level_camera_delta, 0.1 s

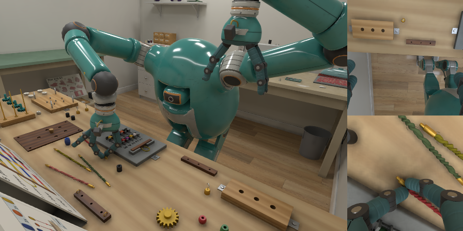R -206 418 598, -8 100 -1, -100 -8 -3, 43, tips 0 -4 142, 12 8 146, -12 104 128. L 154 140 526, 0 100 0, -80 0 60, 126, tips 0 75 145, 12 -74 147, -12 -74 147. Base. Camera 434, 2 42 91, 100 -4 0

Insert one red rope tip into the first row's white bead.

R500501500500500500502t500499501i500500501m500499500 L500500500 B500500500
